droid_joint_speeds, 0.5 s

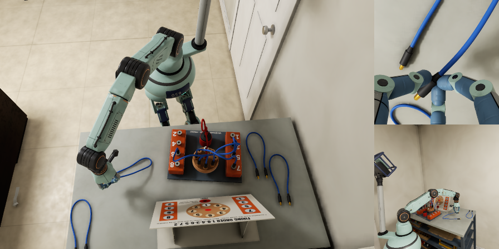R joints 48 54 51 7 70 -57, 436 -498 78, 1 1 -100, 99 12 1, 5, tips 0 -16 144, 5 6 143, -6 6 142. Torso joints 272. Base. Camera 906 -359 1213, -44 21 -87, 44 90 0

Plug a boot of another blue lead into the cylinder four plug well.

[0.10, -0.34, 0.06, 0.32, 0.29, -0.03, 0.84, 0.000, 0.007, -0.005, -0.008, -0.002, -0.010, 0.006, -0.003, -0.010, 0.000, 0.000, 0.000, 0.000]
